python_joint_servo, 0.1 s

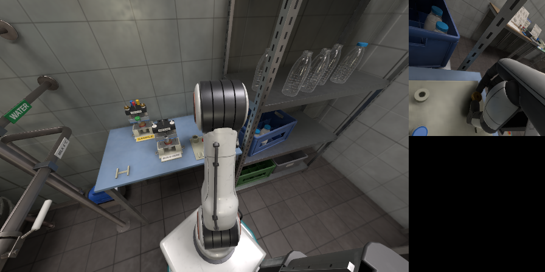R joints 35 15 116 -60 82 109, 336 -355 809, 0 0 -100, -86 -52 0, 10, tips 25 43 154, 25 87 156, 9 62 91, -14 58 81, -30 58 73. Torso joints 391. Base. Camera 3 102 1461, 54 -46 -70, -65 -76 0
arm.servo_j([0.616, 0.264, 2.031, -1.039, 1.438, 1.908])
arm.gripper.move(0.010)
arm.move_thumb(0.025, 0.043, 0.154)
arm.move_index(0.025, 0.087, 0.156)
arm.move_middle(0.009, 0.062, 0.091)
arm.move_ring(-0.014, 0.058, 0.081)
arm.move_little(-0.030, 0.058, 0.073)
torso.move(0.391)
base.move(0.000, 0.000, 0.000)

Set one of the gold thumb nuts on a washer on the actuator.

arm.servo_j([0.611, 0.242, 2.030, -1.044, 1.457, 1.881])
arm.gripper.move(0.000)
arm.move_thumb(0.025, 0.049, 0.152)
arm.move_index(0.026, 0.081, 0.154)
arm.move_middle(0.009, 0.063, 0.090)
arm.move_ring(-0.015, 0.060, 0.080)
arm.move_little(-0.030, 0.059, 0.072)
